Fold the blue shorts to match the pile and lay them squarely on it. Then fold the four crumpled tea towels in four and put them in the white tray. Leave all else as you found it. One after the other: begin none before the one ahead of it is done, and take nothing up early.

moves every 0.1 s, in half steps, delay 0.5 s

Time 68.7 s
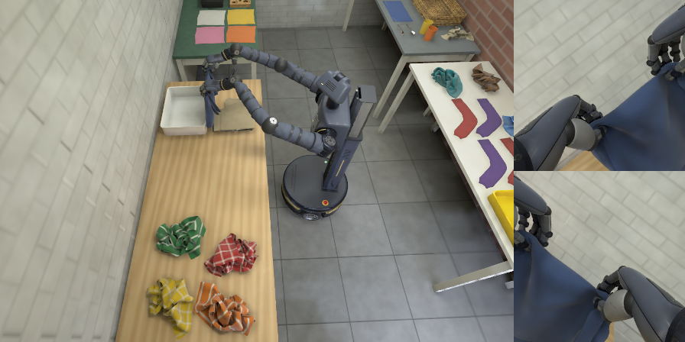C558 R425781607453587486414452483000t517546621i520561625m504560625r488556622l472556609e538786631 L426781563453587511587548489000t517455622i522438626m503440626r488442620l472444610e517773492

hold
R503510499 L503510499
R504522500 L504524500
R508538502e512520526 L509538500e494508481
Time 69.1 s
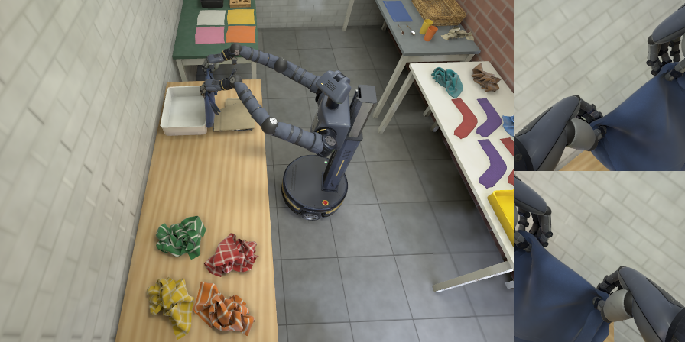C558 R425781607453587486414452483000t517546621i520561625m504560625r488556622l472556609e538785631 L426781563453587511587548489000t517455622i522438626m503440626r488442620l472444610e517773492

R511548501e516524535 L513548500
R520550501 L521550499
R524548501501500503500 L527548500499498502500
R530544502 L531544500
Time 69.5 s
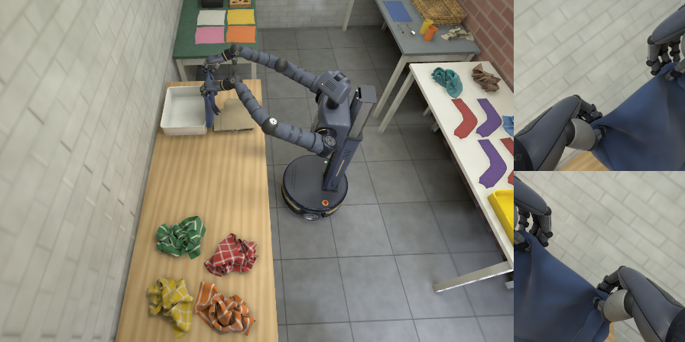C558 R425783607453587486414451483000t517546621i520561625m504560625r488556622l472556609e538787633 L427783563452587511587549489000t517455622i522438626m503440626r488442620l472444610e517775491

R537542503499500502500 L535542502501500503500
R539538502499500502500 L538540501501500503500
R542538501501500503500 L540538500e498508477
R542538501500500504500 L540538500498500504500e499502484
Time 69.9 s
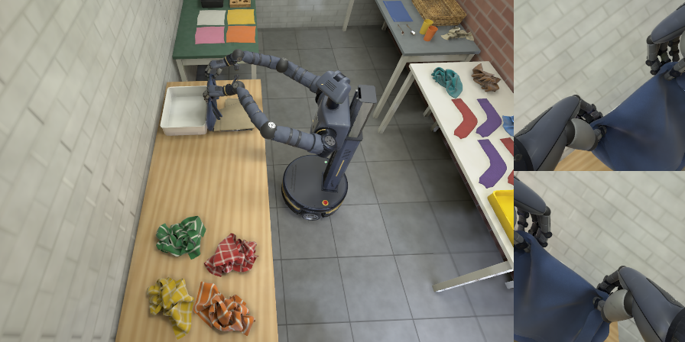C558 R429795607452587486415451483000t517546621i520561625m504560625r488556622l472556609e543793641 L431795563451587510586550490000t517455622i522438626m503440626r488442620l472444610e515777486

R541538503 L540538500
R539540502498500504500 L541538503500500504500
R539540502500500504500 L540538500500498504500
R542538501500500504500 L540538500
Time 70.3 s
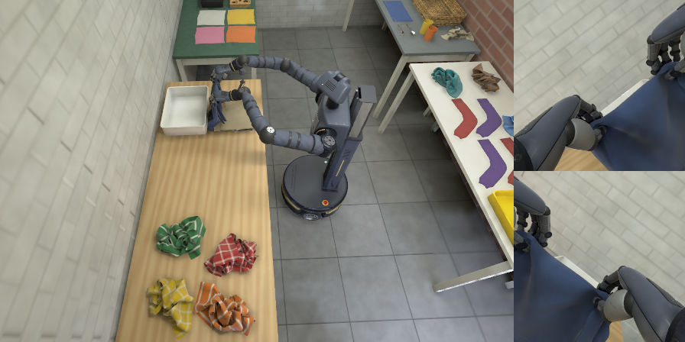C558 R438803608451586487416449483000t517546621i520561625m504560625r488556622l472556609e549799650 L439804564450586510585551490000t517455622i522438626m503440626r488442620l472444610e514780481

R542536501 L542536501498498504500
R542536501501502503500 L542536501500500504500
R542536501500502504500 L542536501500500504500e498508499
R544536502500500504500 L542536501
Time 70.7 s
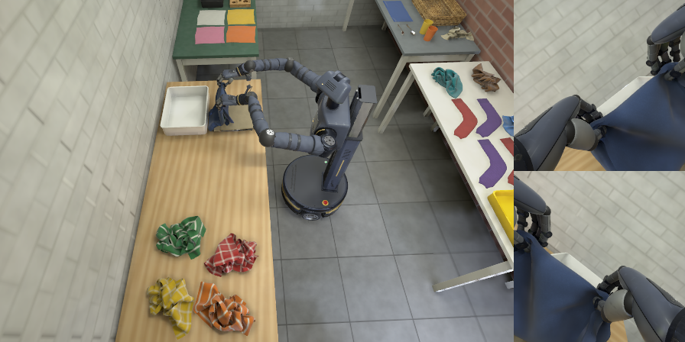C558 R446812608448584486418446483000t517546621i520561625m504560625r488556622l472556609e557805658 L448812564447584510583554490000t517455621i522438626m503440626r488442620l472444610e514782478

R544536502500500504500e542512523 L544534502498498504500
R543536504500500504500e541514521 L544536502499498506500
R544536502500500504500 L544536502499500506500
R544536502499502506500 L544536502499500506500
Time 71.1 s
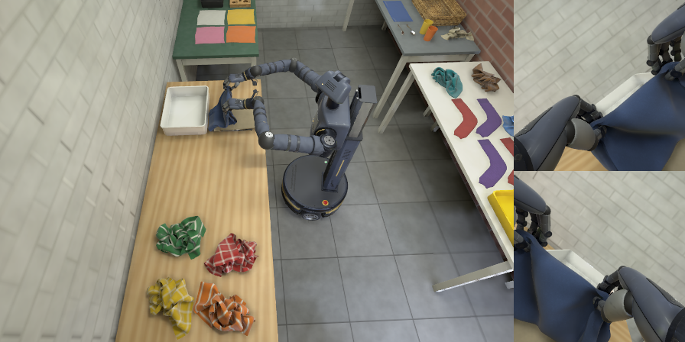C558 R454819608445583487419444484000t517546621i520561625m504560625r488556622l472556609e565810663 L456819564444582510582556490000t517455621i522438626m503440626r488442620l472444610e513785477

R544534502498502508500 L545534500499498506500
R544534502498500508500 L545536500501498507500e497516519
R544534502501500507500 L544536502500498509500e497516523
R544536502501502507500 L544534502498498508500e496518521
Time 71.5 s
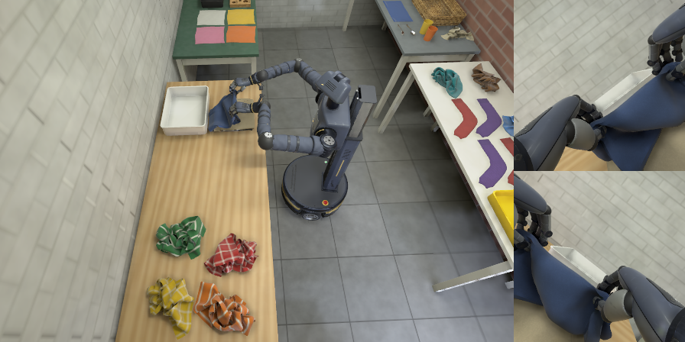C558 R464827609442580487421440484000t517546621i520561625m504560625r488556622l472556609e574814667 L466827565441580509579560490000t517455621i522438626m503440626r488442620l472444610e512788478

R544532502500502509500 L543534499499498506500e498520526
R536528500499500506500 L536528500499498506500
R527518500500500504500 L527518500
R513510500 L513510500499500502500
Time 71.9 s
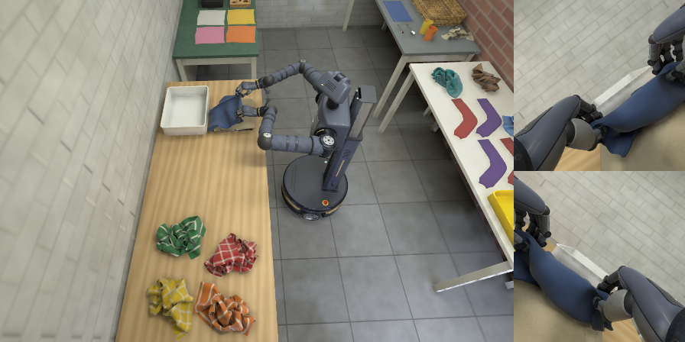C558 R472834609437577487425436485000t517546621i520561625m504560625r488556622l472556609e583819670 L474834565436577509576564491000t517455621i522438626m503440626r488442620l472444610e512792482

Rr500498499
R500500500
L501500498
hold
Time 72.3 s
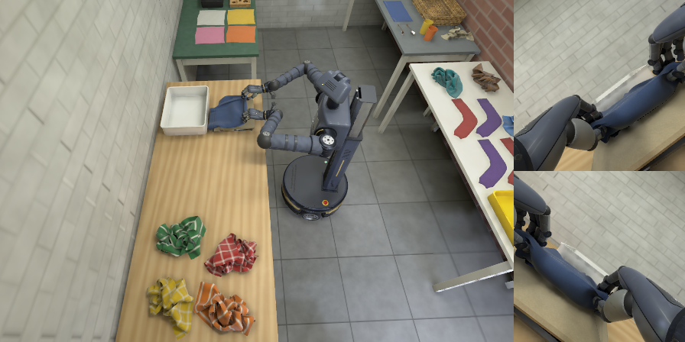C558 R480839610433573487428432485000t517546621i520561625m504560625r488556622l472556609e591822672 L482840566433574508573568492000t517455621i522438626m503440626r488442620l472444610e511796486

L503500499
R506502501 L507502499
R513502500 L513504500
R522504500 L522504500
R528506503 L529504501
R530506502498500499500 L531506500
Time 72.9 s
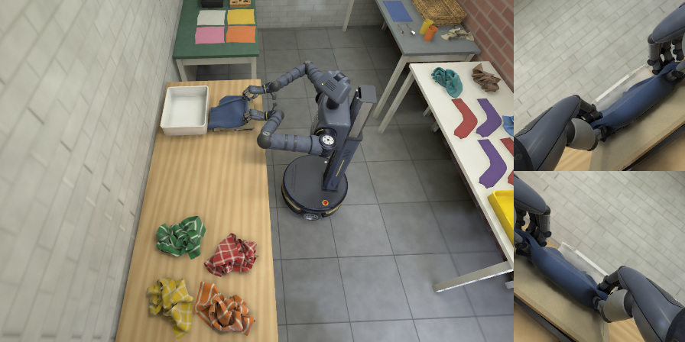C558 R480840610433574487428432485000t517546621i520561625m504560625r487556622l472556609e592822672 L482840566433573508573568491000t517454621i522438626m503440626r488442620l472444610e511796486

R530506502 L530506499e502500514
R524506501 L525504499l500501500
R517504502 L518502500
R509500500
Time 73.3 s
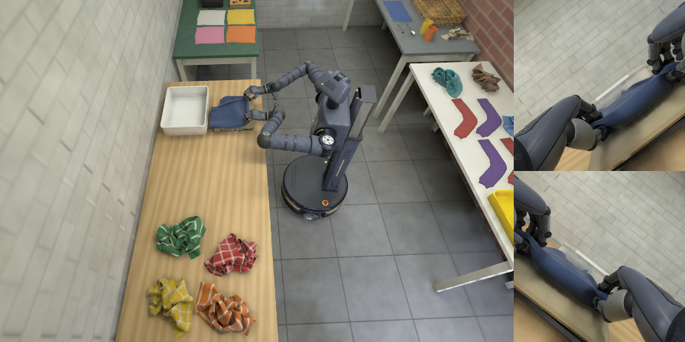C558 R485841610433574487428432485000t517546621i520561625m504560625r487556622l472556609e595821673 L486841566433573508573568491000t517454621i522438626m503440626r488442620l472444610e511797488

L503502499
hold
hold
Rt503524487i500480492l500501500 Li498521492
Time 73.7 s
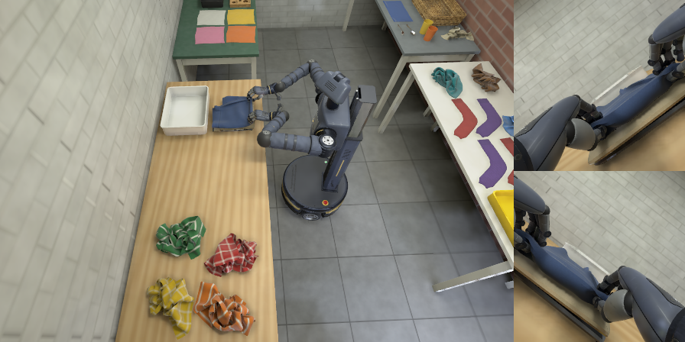C558 R489842610434574487428432486000t517546621i520561625m504561625r487556622l472556609e599820674 L491842566432573508573568491000t517454621i522438626m503440626r488442620l472444610e511798490

Rt501512494i501488496m500497498r500504500l499506501 Lt500486493i498513495m501504497r499496501l499494500
Rt499489502i501504499m500508500r500512500l499514501 Lt498510501i499497499m501492499r499489502l498485501
Rt498472503i501515500m500514500r500516500l499517500 Lt498528503i500486499m501484499r499483501l500480500
Rt498469503i500518500m500516500l501517499 Lt498531503i500483500m501485500r500487501
Rr500510499l501512499 Lt499527501i500485500m500488500r500490500l501490499
Rt500491500i500505500m500505500r500507499 Lt499516500i500494500m500495500l501493499
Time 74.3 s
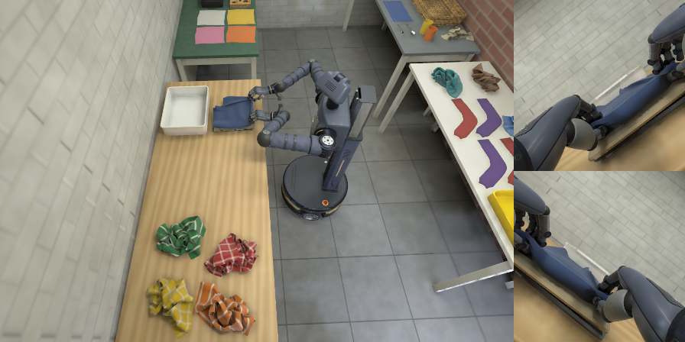C558 R490842610434574487428432486001t517545621i521561625m504562625r487559622l472560610e600820674 L492842566433573508573568491001t517455621i521438626m503439626r488440620l472442610e511798490

Rt500494500 Lt500510500i500499500m500499500
Rt500499500i500499500 Lt500499500i500501500
Lt500496500
Rt500501501 Lt500495500i500501500
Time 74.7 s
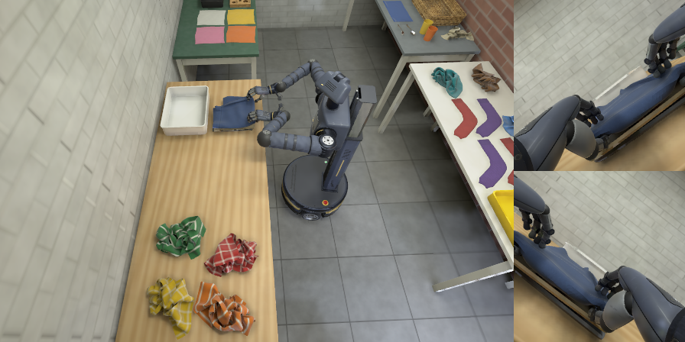C558 R490842610434574487428432486046t515517624i521578625m504578625r487574622l472579610e600820674 L492842566433574507573568491047t515484624i521421625m504422625r487424622l472423610e511798490

hold
R500498500 L500498500
Rt500501500
R500498500 L500498500
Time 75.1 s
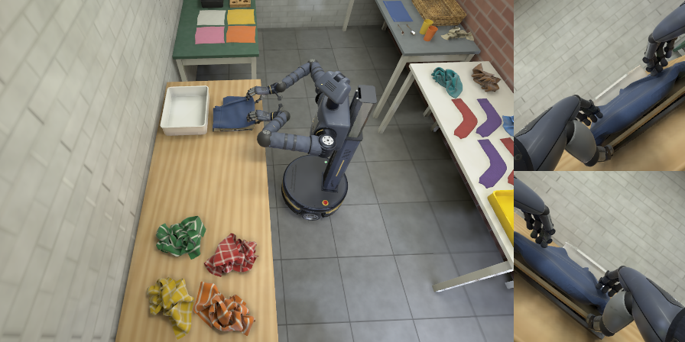C558 R490842610434574487428433486048t515515624i521578625m504578625r487578621l472580610e600820674 L492842566433574507573568491050t515487624i521422625m504422625r487422622l473419609e511798490

L500498500
R500498500 L500496500
hold
R500498500 L501498498
R500498500
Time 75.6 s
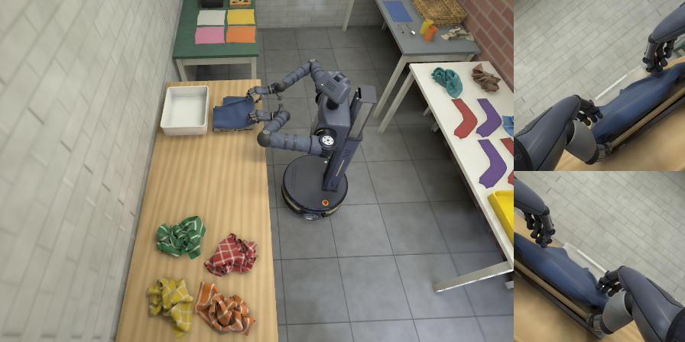C558 R490842610434574487428433486048t515516625i521578625m504578625r487578621l472580610e600820674 L492842566433574507573568491047t515484624i521422625m504422625r487422622l473419609e511798490

hold
hold
R512492499501500498500t500497500i500502500m500502500r500503500l500503500 L511492501502500496500t500503500i500497500m500497500r500497500l500498500
R522482500501500494500 L521484502501500494500
R533470501500498491500i500502500 L534472499500502491500i500498500l500498500
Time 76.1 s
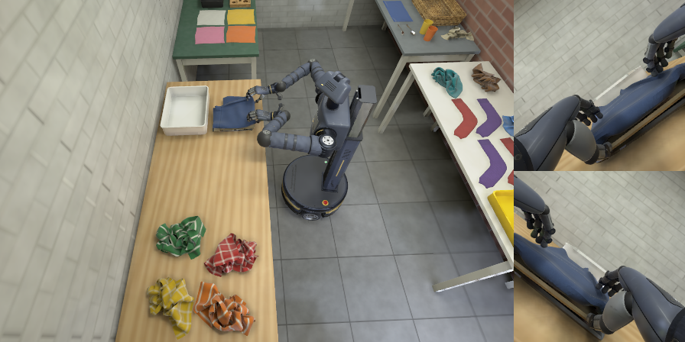C558 R490841610434574487428433486047t515516625i521578625m504578625r487578621l472580610e600820674 L492841566433574507573568491047t515484624i521422625m504422625r487422622l473419609e511798490

R537464503502498487500 L538462499500502487500
R527456504502496483500 L526454497500504482500e500474482
R512450504503494477500 L511450496498506477500e500470469
R499448506502490474500 L499450493497508474500e501472458
R496450504503488472500 L496450491498510472500e502476452
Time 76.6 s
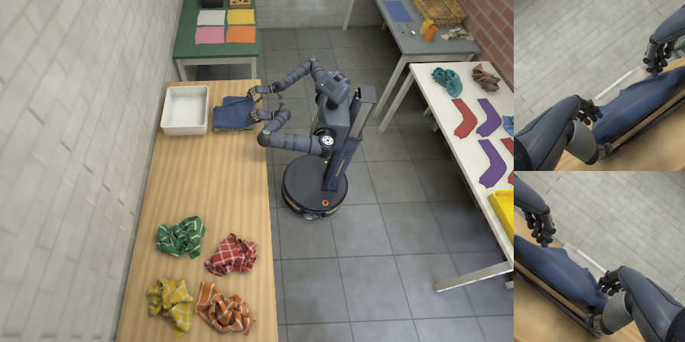C558 R494838610437576487425435485051t515514625i521580625m504580625r487581621l472583610e603816675 L496838566436576508576565491052t515486624i521420625m504420625r487419622l473418609e511797490

R492448507503488472500 L492448489500512473500e503480448
R490448506503488472500 L488448487500512473500e505482449
R485448508504488470500 L483446485498512472500e506482452
R480446508504488470500 L481446484499512470500e508484457
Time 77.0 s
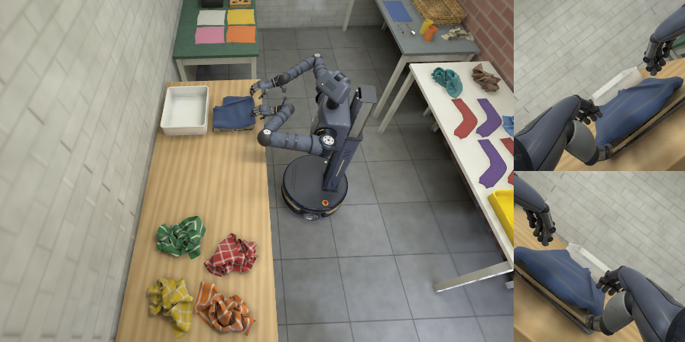C558 R498828612450585486417448481052t515513625i521580625m504580625r487581621l472583610e603809676 L500828565449586510585552487052t515487624i521420625m504419625r487419622l473417609e512791485

R477446511504490473500 L478446482498510472500
R474450512504490475500e428476480 L474448480499510475500
R478458509503492481500e443472480 L477458484501508480500e504492482
R482470505502494487500 L481472488500506487500e504496488
